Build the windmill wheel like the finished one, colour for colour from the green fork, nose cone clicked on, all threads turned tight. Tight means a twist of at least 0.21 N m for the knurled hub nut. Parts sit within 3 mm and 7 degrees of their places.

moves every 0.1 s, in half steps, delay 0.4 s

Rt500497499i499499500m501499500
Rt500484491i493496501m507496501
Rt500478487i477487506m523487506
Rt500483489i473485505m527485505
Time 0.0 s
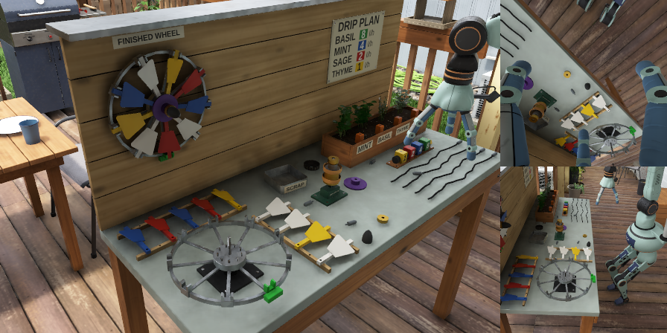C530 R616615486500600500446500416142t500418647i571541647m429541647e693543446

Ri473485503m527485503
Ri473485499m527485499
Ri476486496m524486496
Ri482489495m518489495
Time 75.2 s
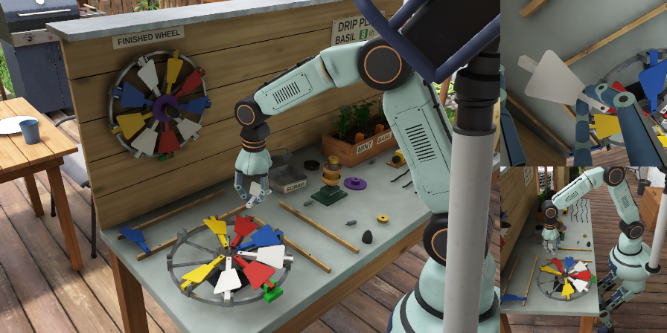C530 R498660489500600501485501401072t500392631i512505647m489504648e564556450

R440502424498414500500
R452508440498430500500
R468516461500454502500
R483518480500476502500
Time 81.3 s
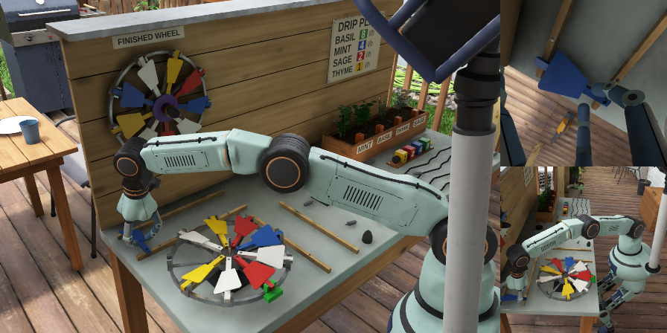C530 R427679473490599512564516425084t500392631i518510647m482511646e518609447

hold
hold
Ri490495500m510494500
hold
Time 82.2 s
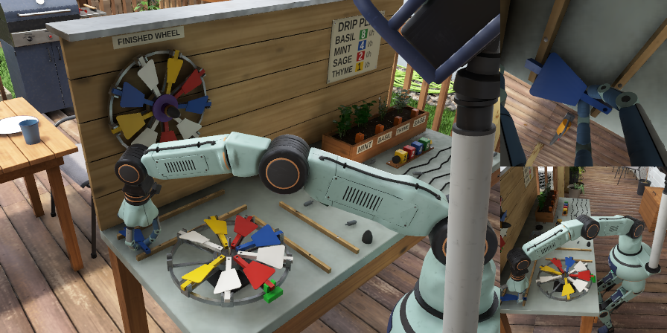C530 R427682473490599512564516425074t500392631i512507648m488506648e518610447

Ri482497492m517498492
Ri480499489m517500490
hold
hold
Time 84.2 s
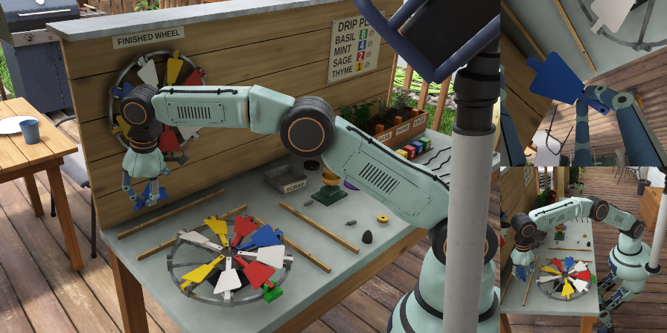C530 R438644468489599509450502413072t500392631i510504647m488504647e529585444

R529500483487600505500
R529500485487600505500
R529498485487600505500
R531498484487600505500
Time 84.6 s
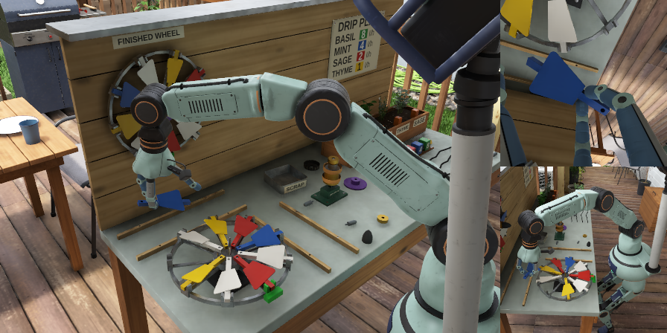C530 R444644464490599507405492471072t500392631i510504647m488504647e536577443

R531500484487600505500
R531500484488600503500
R529500485488600501500
R529500483486600503500
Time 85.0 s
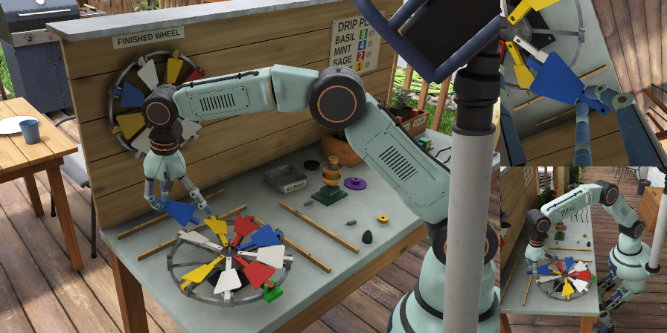C530 R451644460490599504416489553072t500392631i510504647m488504647e542570442

R529498485486600503500
R531498484488600501500
R529500485488600501500
R529504485488600501500
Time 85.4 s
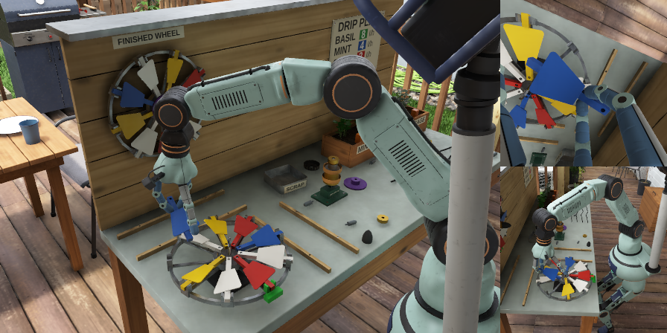C530 R457645457490599503466494594072t500392631i510504647m488504647e547565441

R531512484487600499500
R531532482487600499500
R529552483487598499500
R525566486489590499500
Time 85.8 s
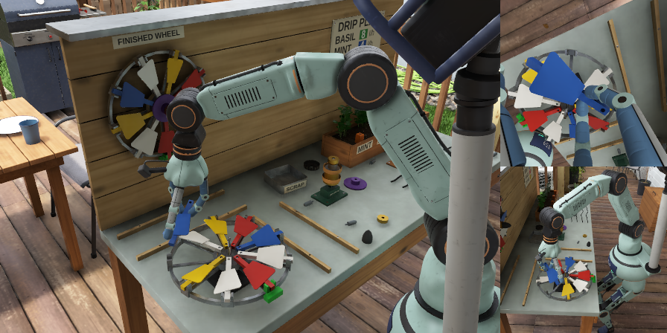C530 R463645453490599501539503592072t500392631i510504647m488504647e553560440

R520566489491574498500
R515546492494548499500
R507524496496524501500
R504510499498510500500
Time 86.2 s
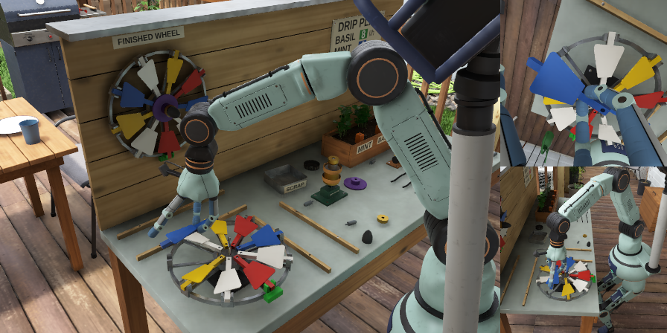C530 R470655450490600499590509543072t500392631i510504647m488504647e555559440

hold
hold
hold
hold
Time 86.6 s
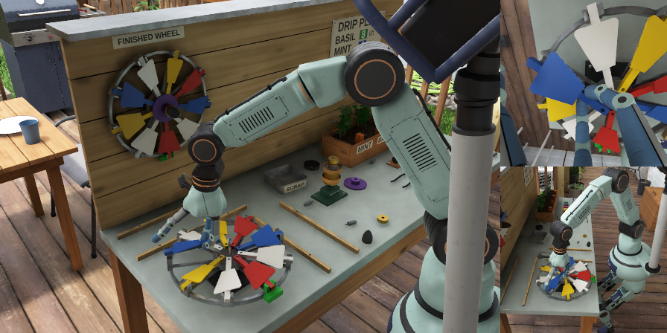C530 R472662448490599498598510519072t500392631i510504647m488504647e554559440

R499502502500502498500
R499508502499502496500
R499514502499502496500
R498518500501500494500
R500522500501500494500
R500524500501500494500
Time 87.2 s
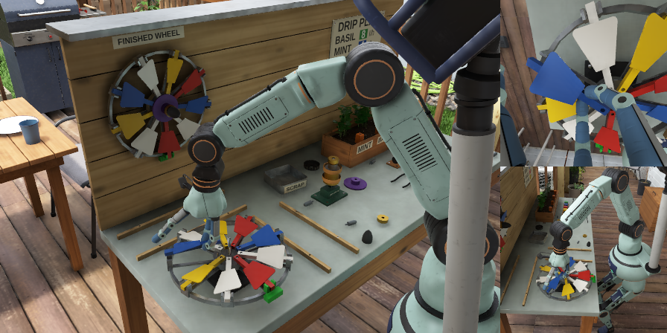C530 R471663449492600497598509518072t500392631i510504647m488504647e553560440

R500522500501500494500
R498520500502500493500
R498516500
R500512498501500498500
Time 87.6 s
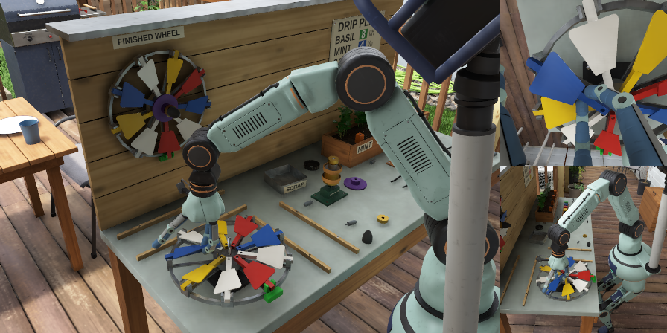C530 R472667449496600497598504518072t500392631i510504647m488504647e549563440

R500506500500500498500
hold
R500500500
hold
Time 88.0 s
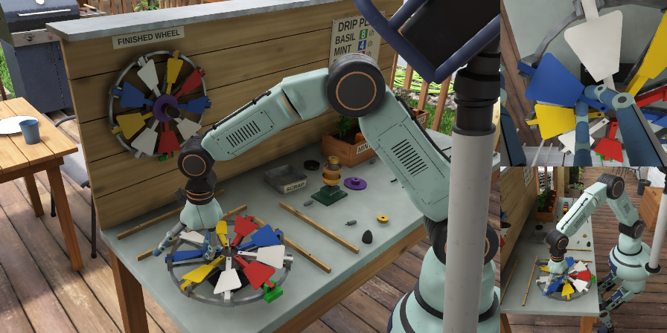C530 R471671449499600498598501518072t500392631i510504647m488504647e547565440

hold
Ri512507500m490506500
Ri511506499m489506499
Ri511506498m489506498
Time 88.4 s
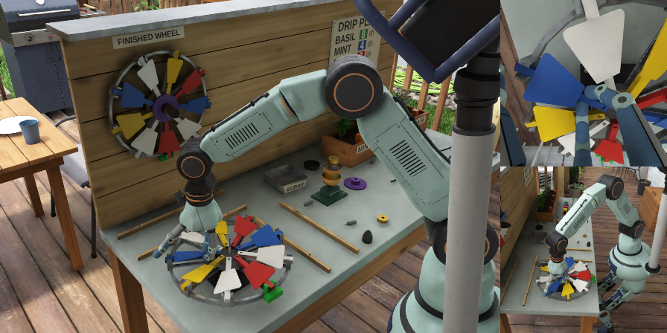C530 R471671449500600498598500518072t500392631i510504647m488504647e546566441

Ri507504500m494504500
Ri504503502m500500501
Ri502502504m504498502
Ri498500504m508497503
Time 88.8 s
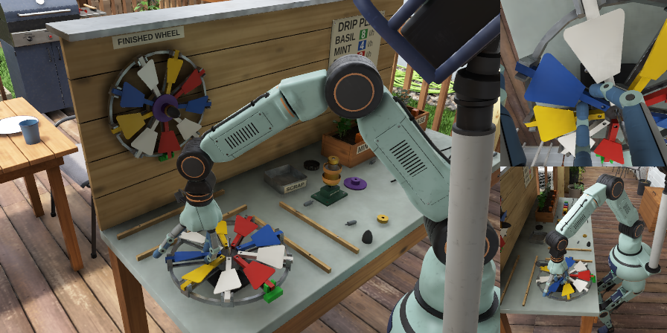C530 R471671449500600498598500518085t500392631i518509645m479509646e546566440

Ri496499503m505498501
Ri496499503m501499500
Ri497500501m499500499
Ri499500498m498501499
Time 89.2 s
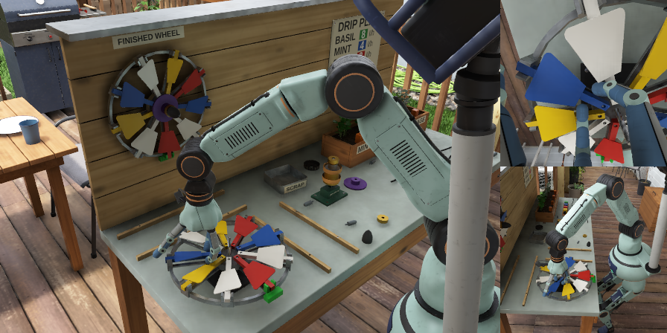C530 R471671449500600498598500518084t500392631i519510647m481509648e546565440

Ri501500497
Rt500518511i511506497m492507499
R500494500t500538515i511506499
R500486500
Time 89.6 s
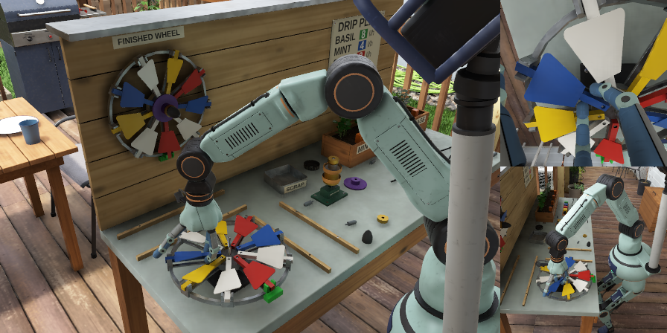C530 R471671449500600498598500518080t500392631i515509649m483508648e546566441

R502470500t500520506i504503501m498502500
R500454500t500516503i493496497m507495497
R500444500t500512501i491495496m509494496
R500448500t500511500i491495496m509495496
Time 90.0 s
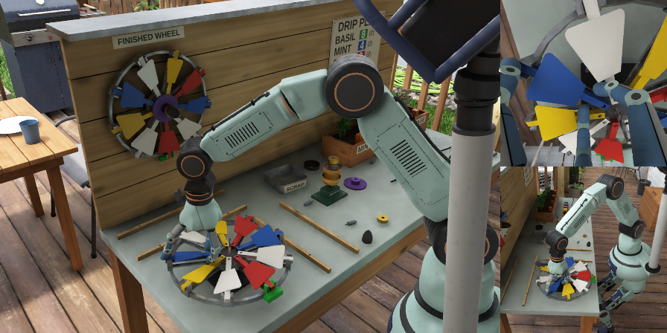C530 R471669449500600498598501518074t500421645i524514646m476514647e547565440

R500462500t500514499i507504502m493504502
R500480500t500516499
R500492500t500513499
Rt500512500
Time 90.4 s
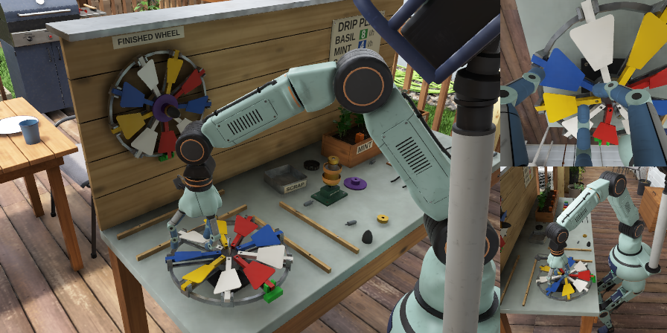C530 R471659449500600498598500518051t500439647i517510643m483510643e551562440

Rt500512500
Rt500512500
Rt500506499i494496498m506496498
Rt500519493i474485487m526485487
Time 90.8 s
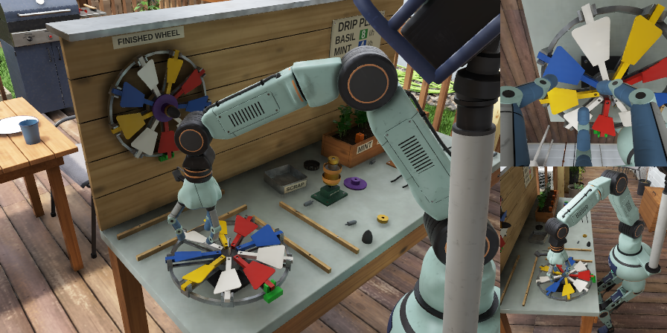C530 R471656449500600498598500518053t500456646i525515646m474515646e551561440

Rt500504501i501501501m499501501
Rt500511497i491495496m509495496 B498504500
Rt500494503i514508506m486508506 B496511501
Rm490506503 B494520502
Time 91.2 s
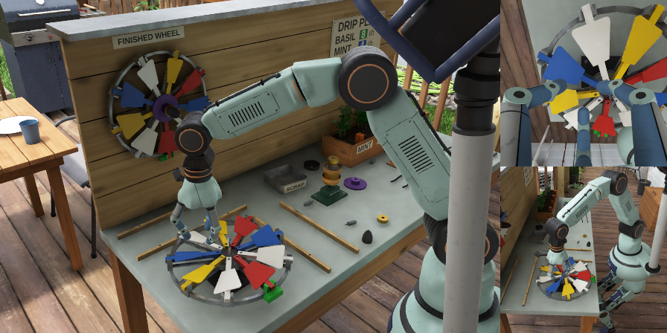C530 R471656449500600498598500518031t500470645i518510643m482510643e551561440

Ri511506504 B492527503
B490530503
B490531503
B490530503
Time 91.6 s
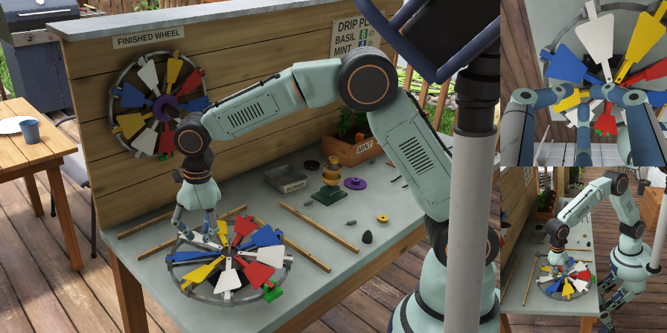C530 R470656444500600498598500518035t500472646i521512645m479512646e550561435

B491526503
B493521502
B496513501
hold
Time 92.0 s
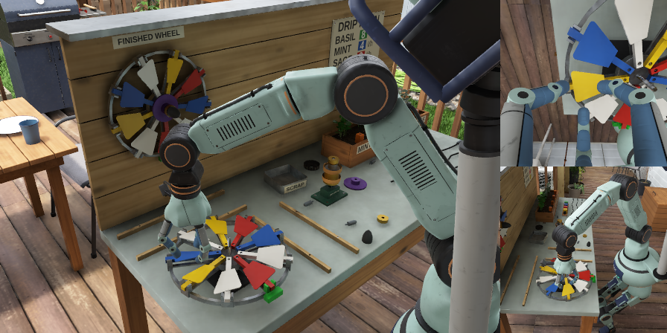C530 R466656430500600498598500519044t500470646i526515647m474515646e546561421

hold
hold
hold
hold
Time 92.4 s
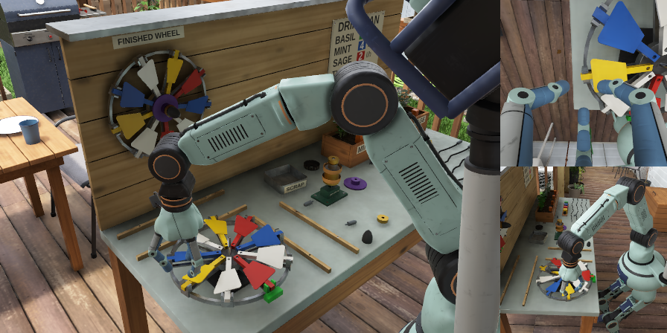C530 R464656422500600498598500520044t500470646i526515647m474515646e544561415

R505492505500502500500
R514480517500504500500
R537456540500508500500
R559440566500512500500
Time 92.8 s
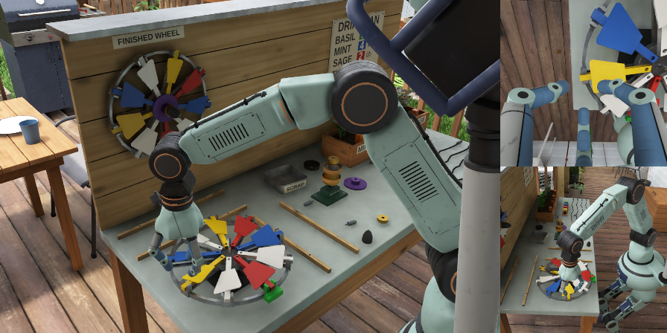C530 R464656423500600498598500520044t500470646i526515647m474515646e544561415

R579442586500518500500
R589458595501520498500
R592478599501520498500
R593494601501522498500
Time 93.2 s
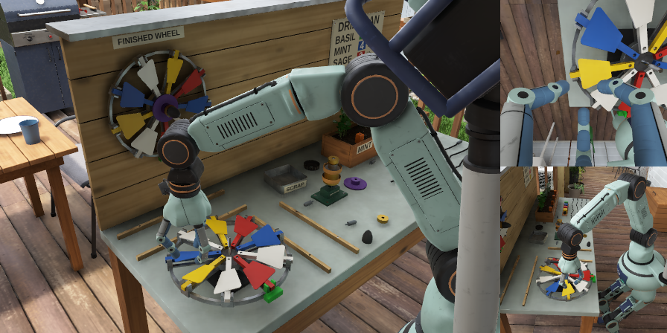C530 R473646434499600498599501512044t500470646i526515647m474515646e552556417

R593500603501522498500
R593500603501520498500
R593500603502520500500
R593502603502522500500
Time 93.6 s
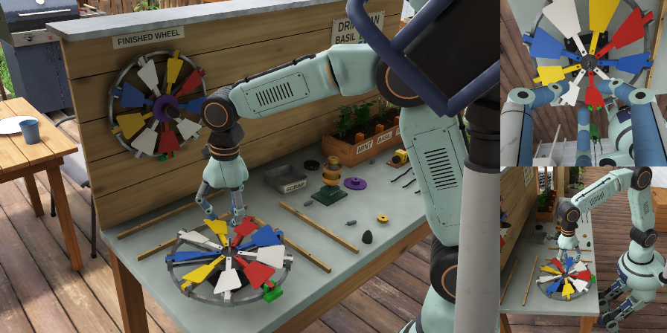C530 R491642452500600498600500498044t500470646i526515647m474515646e566550419

R593502603501522498500
R593502601501522498500
R594502605501522498500
R594500605501520498500
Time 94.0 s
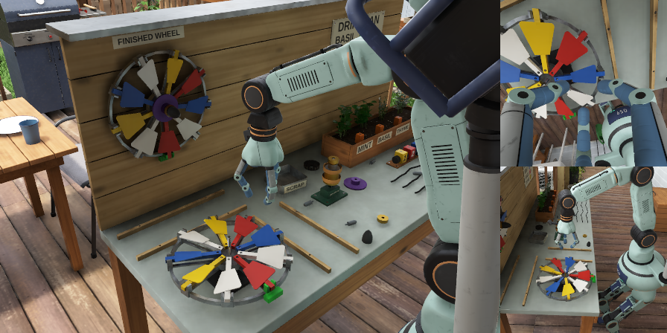C530 R511642474499600499598501482044t500470646i526515647m474515646e573549421

R594500605501520498500
R593502603501522498500
R591502603502522500500
R594502605502522500500
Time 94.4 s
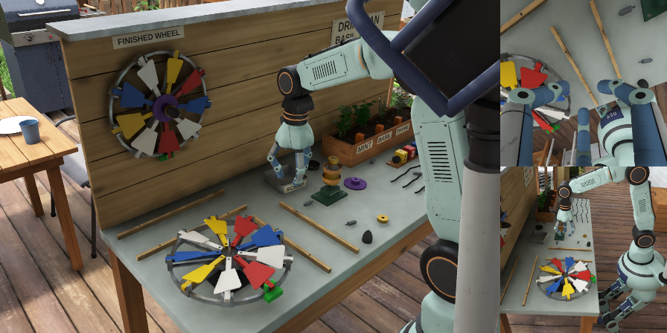C530 R532641496499600498594500467044t500470646i526515647m474515646e575550427

R593504603501520498500
R594508605503520497500
R591522603501520498500
R591542603502522500500
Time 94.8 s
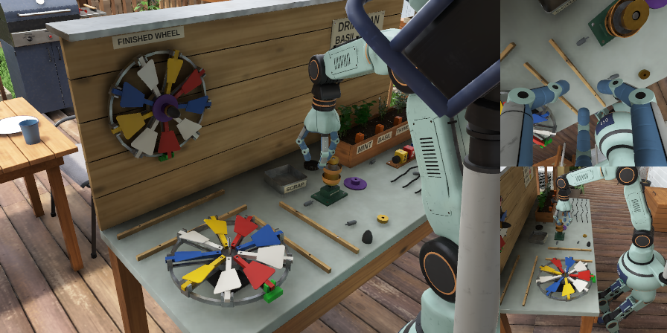C530 R552641518499600499588500452044t500470646i526515647m474515646e576554439

R590570599502522500500
R585590592502518500500
R565600572501514498500
R543602549501510498500
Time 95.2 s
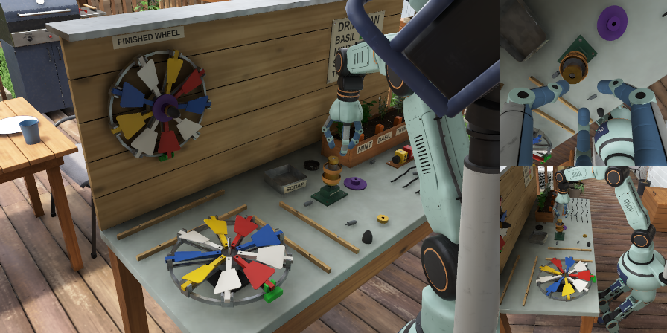C530 R572646540499600499579500439044t500470646i526515647m474515646e581563457

R521592526504506499500
R506578509
R500550502
R498526500
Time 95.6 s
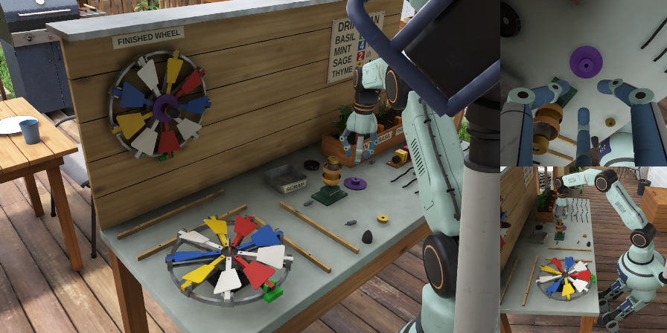C530 R587666555500600499572499431044t500470646i526515647m474515646e587577473

R498510500
hold
hold
hold
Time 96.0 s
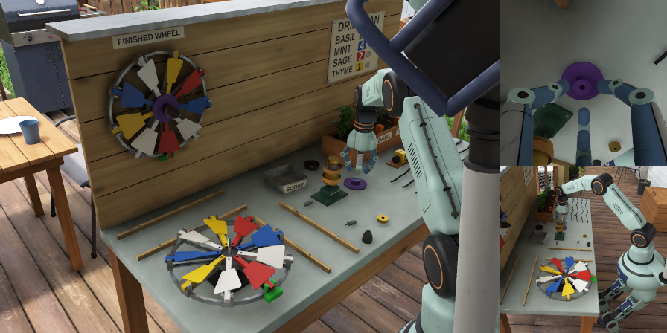C530 R588677557500600500571500430044t500470646i526515647m474515646e587581476

R500502500
R500506498
R498514499
R498520499
R498524500
R500524500
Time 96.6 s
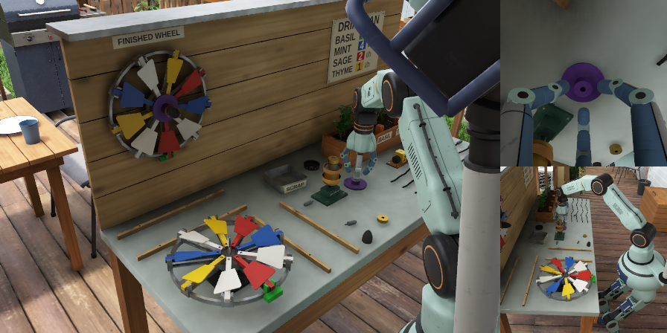C530 R588678557500600500571500430044t500470646i526515647m474515646e587582477

R500516500
R500506500
R500502500
hold
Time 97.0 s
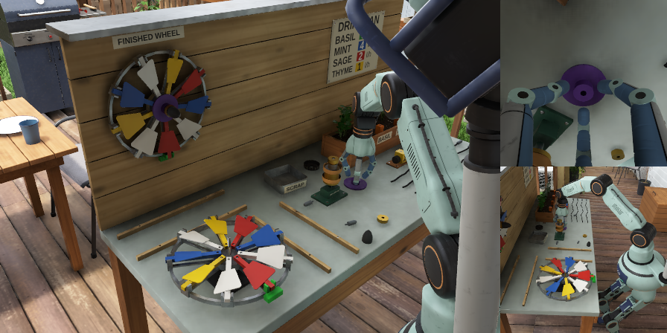C530 R587683557500600500571500430044t500470646i526515647m474515646e586583478

hold
hold
Rt500504500i495498500m504498500
hold
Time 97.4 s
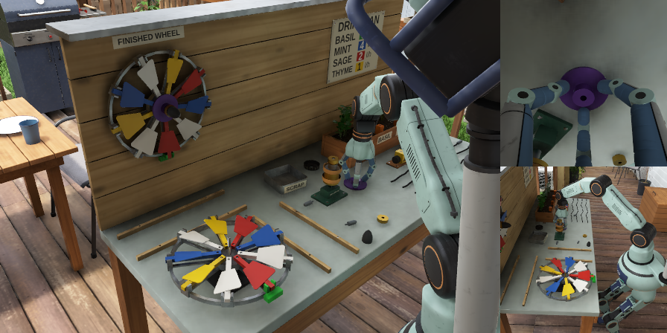C530 R587684557500600500571500430044t500470646i526515647m474515646e586584478

Rt500504500i495497500m504498500
Rt500504500i495497500m504498500
Rt500504500i495497500m504498500
Rt500504500i495497500m504497500
Rt500504500i495497500m504497500
Rt500502500i499499499m504497500
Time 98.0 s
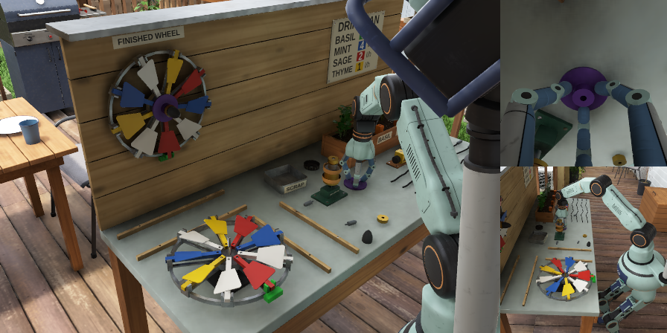C530 R587684557500600500571500430033t500475646i520512647m479513646e586584478

Rt500504498i493496496m506497497
Rt500512494i483490490m515491491
Rt500515493i480488488m519489489
Ri481489489m518490490
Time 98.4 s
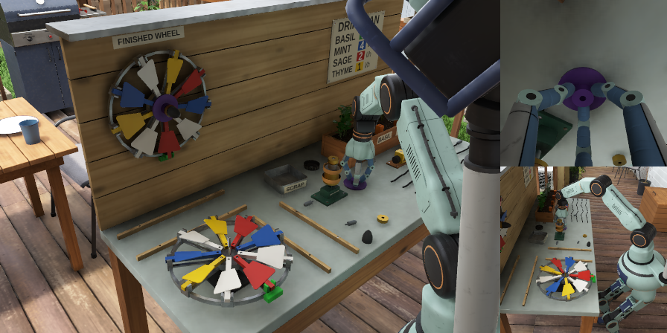C530 R587684557500600500571500430026t500478647i517510648m482511647e586584478

hold
hold
R500494500
R500484500
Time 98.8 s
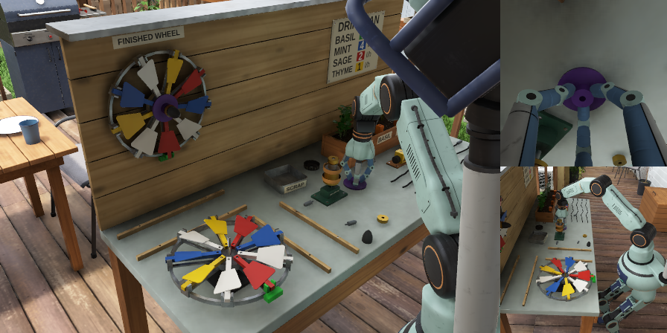C530 R587684557500600500571500430023t500479646i516509646m483510646e586584478

R500458500
R500434500
R500412500t500515493i480489488m518490489
R497400497t500517492i478487487m521488488
R488394486498496500500t500519490i476486484m523487485
